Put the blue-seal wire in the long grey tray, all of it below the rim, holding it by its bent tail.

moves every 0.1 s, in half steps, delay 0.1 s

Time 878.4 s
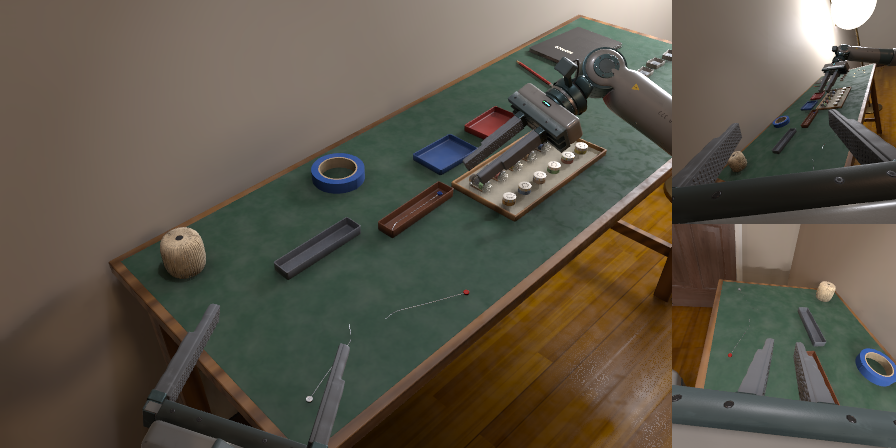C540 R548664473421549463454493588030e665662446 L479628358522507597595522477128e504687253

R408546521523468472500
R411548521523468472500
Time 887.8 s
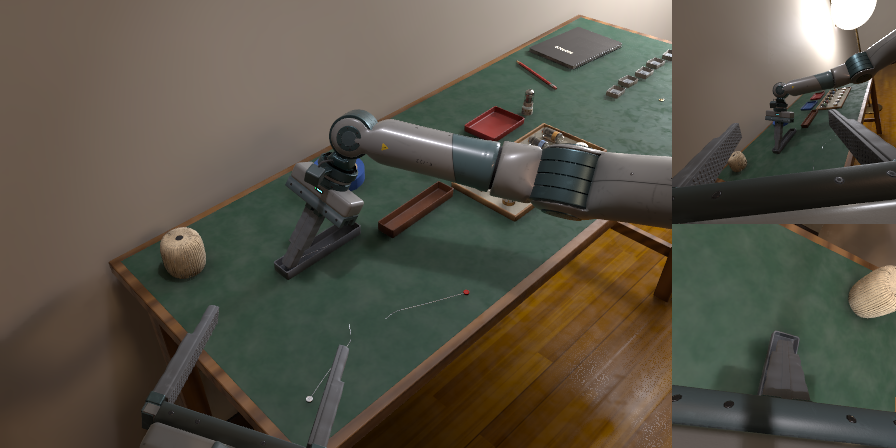C540 R470698457454586479429477566000e580644439 L479628358522507597595521477128e504687253

hold
R503496497
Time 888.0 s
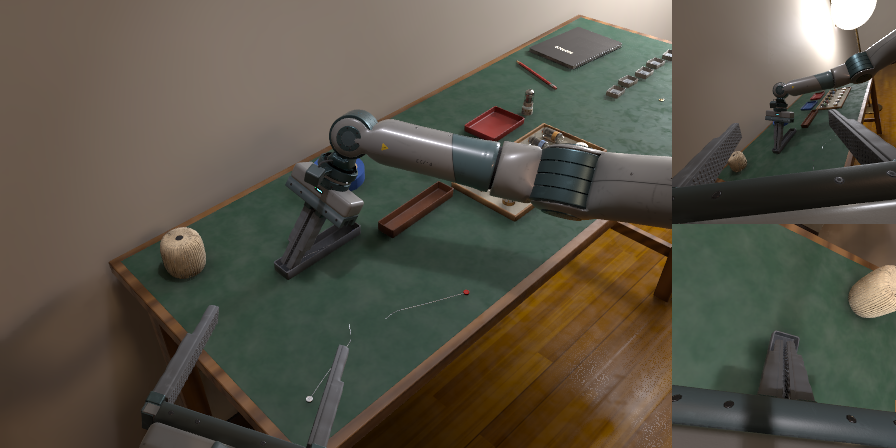C540 R470698457454586479429477566004e580644439 L479628358522507597595521477128e504687253

R504488499
R504476499
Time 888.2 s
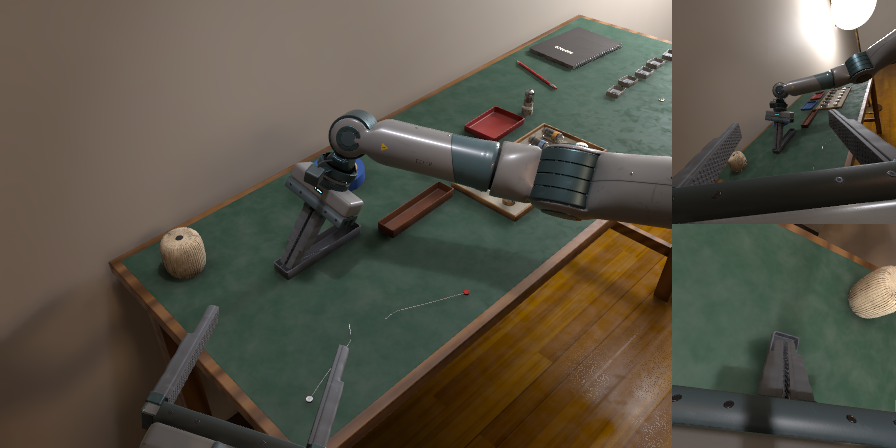C540 R470698457454586479428477566004e580644439 L479628358522507597595521477128e504687253

R504456501
R508436503
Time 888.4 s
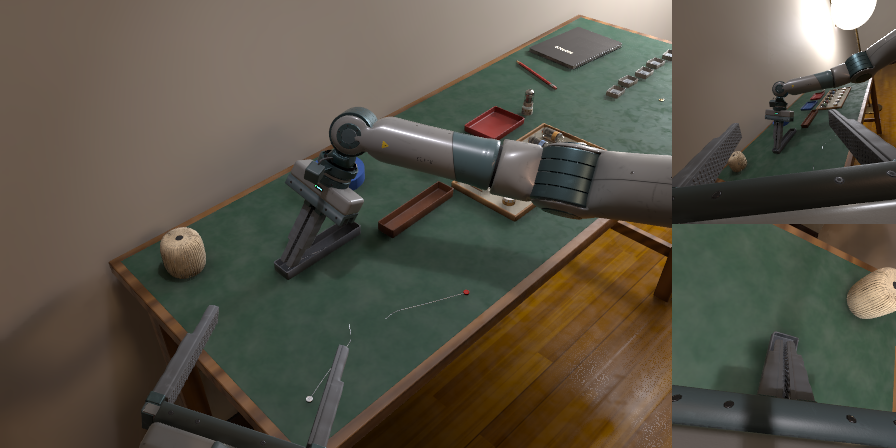C540 R470696457454586480429477566004e580643439 L479628358522507597595521477128e504687253

R524414510
R542400520500500500540e527472533
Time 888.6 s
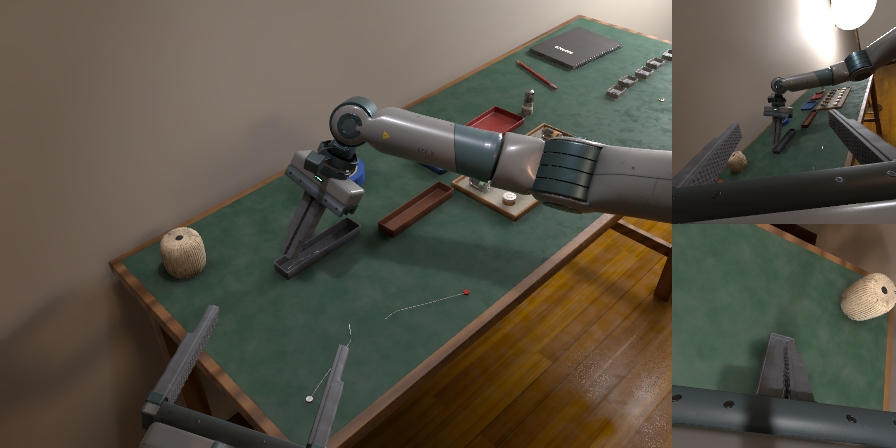C540 R470691458454586480429477566004e581642440 L479628358522507597595521477128e504687253

R564394533500500500540e541474541
R573400537499500501540
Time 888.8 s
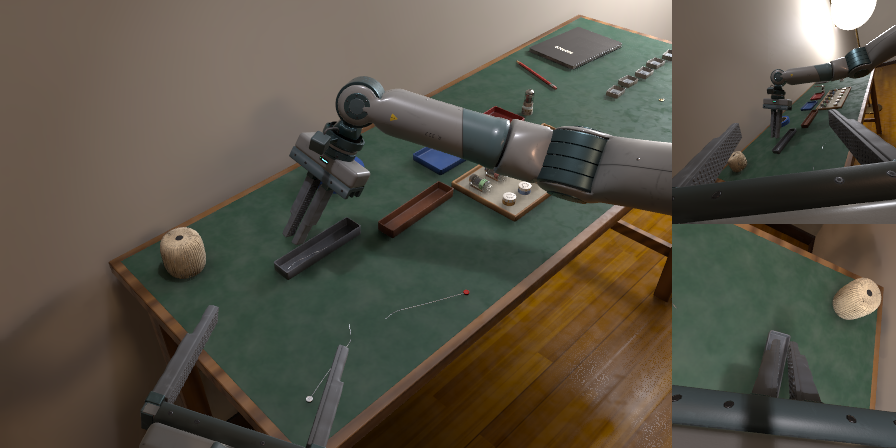C540 R474682459453586480429477566028e583639443 L479628358522507597595521477128e504687253

R573416537497500500540
R561434530497498500540
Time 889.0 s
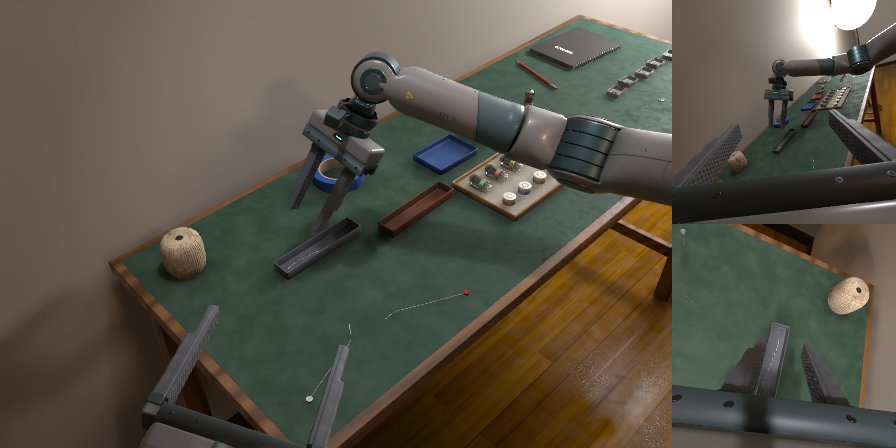C540 R480674463453586480429477566067e588638447 L479628358522507597595521477128e504687253

R540458520499498499540
R520480509500498500536 L501498499
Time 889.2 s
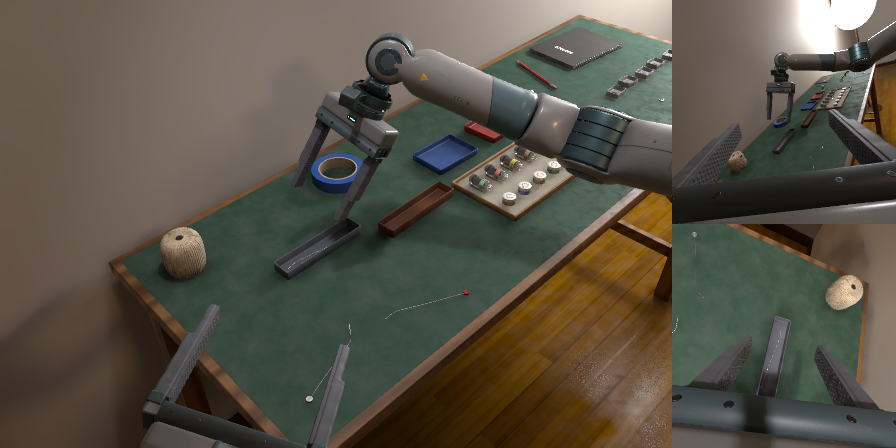C540 R485669466453586479429477566107e592636450 L479628358522507597595522477128e504687253

hold
R503498497500500500500
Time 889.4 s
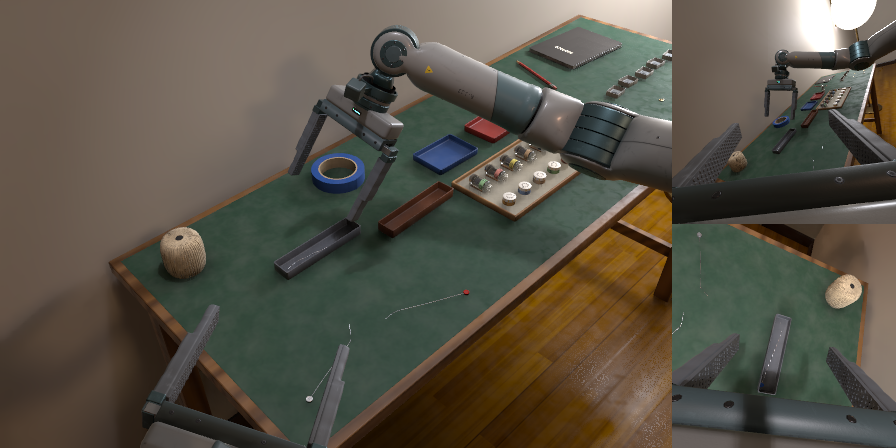C540 R486667466453586479428477566128e593635452 L479628358522507597595521477128e504687253

hold
hold
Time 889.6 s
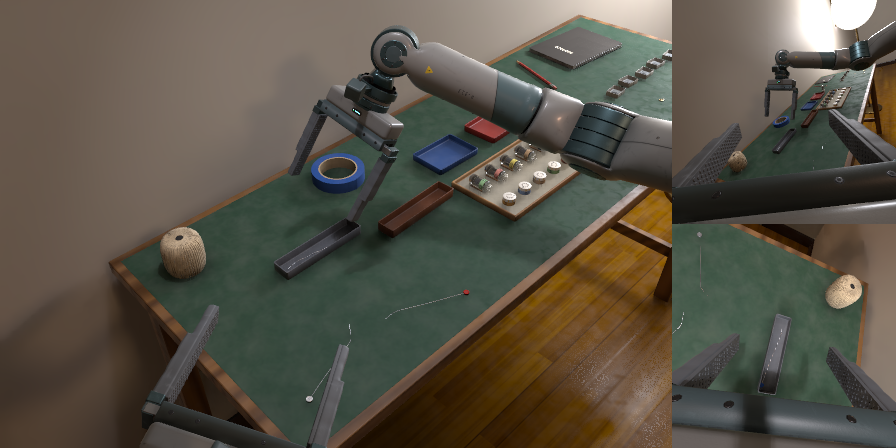C540 R486667466453586479428477566128e594635452 L479628358522507597595521477128e504687253

hold
hold
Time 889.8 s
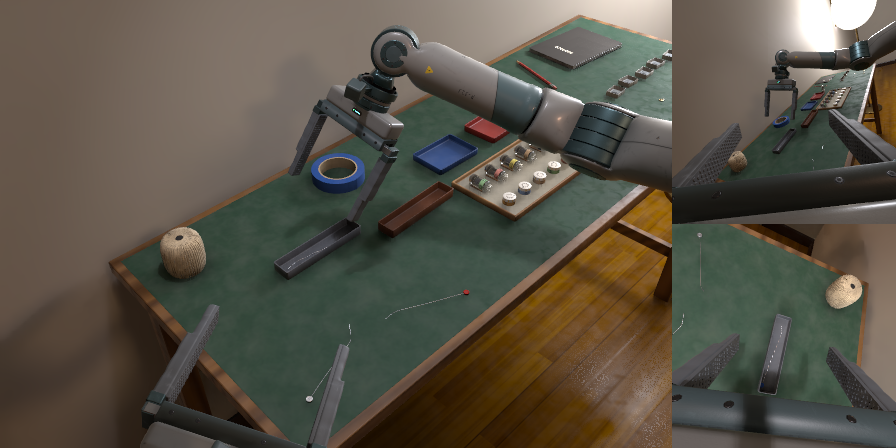C540 R486667466453586479428477566128e594635452 L479628358522507597595522477128e504687253

hold
hold
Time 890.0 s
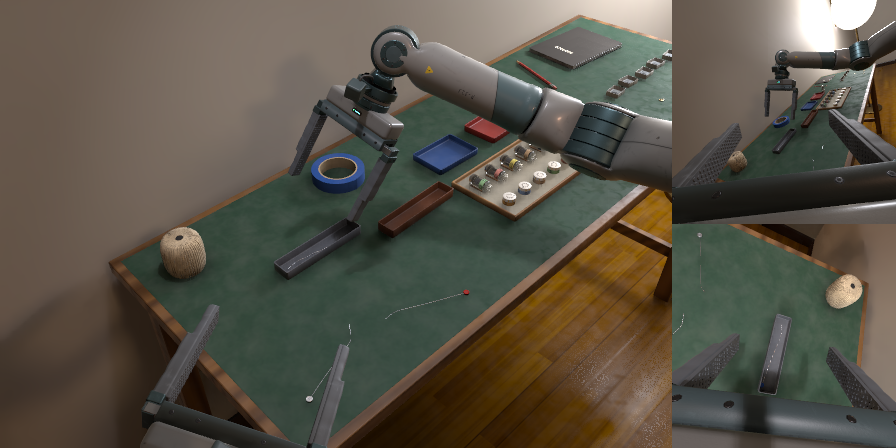C540 R486667466453586479428477566128e594635452 L479628358522507597595522477128e504687253

hold
hold
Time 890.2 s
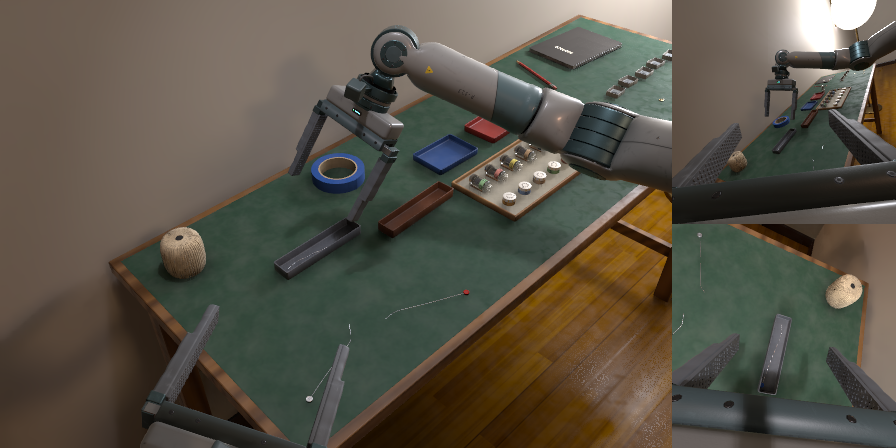C540 R486667466453586479428477566128e594635452 L479628358522507597595522477128e504687253

done
